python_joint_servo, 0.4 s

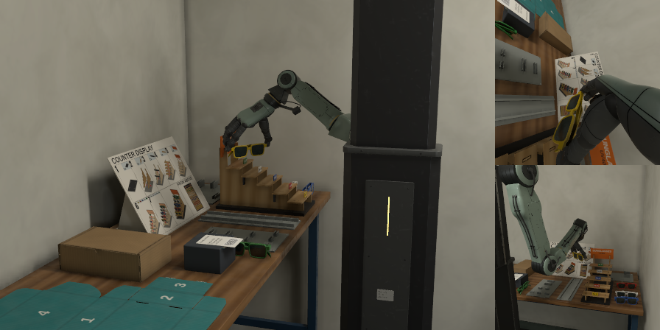R joints -69 9 114 26 -88 -66, 185 517 256, 25 28 -93, -71 71 2, 115, tips 19 -20 143, 27 136 144, 5 127 148, -16 126 145. Torso joints 802. Base. Camera -1875 -138 656, 93 30 -21, 30 -95 -1
arm.servo_j([-1.201, 0.153, 1.994, 0.459, -1.532, -1.152])
arm.gripper.move(0.115)
arm.move_thumb(0.019, -0.020, 0.143)
arm.move_index(0.027, 0.136, 0.144)
arm.move_middle(0.005, 0.127, 0.148)
arm.move_ring(-0.016, 0.126, 0.145)
torso.move(0.802)
base.move(0.000, 0.000, 0.000)

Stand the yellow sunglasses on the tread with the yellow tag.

arm.servo_j([-0.958, 0.083, 1.941, 0.695, -1.678, -1.587])
arm.move_thumb(0.020, -0.014, 0.144)
arm.move_index(0.026, 0.123, 0.149)
arm.move_middle(0.005, 0.128, 0.148)
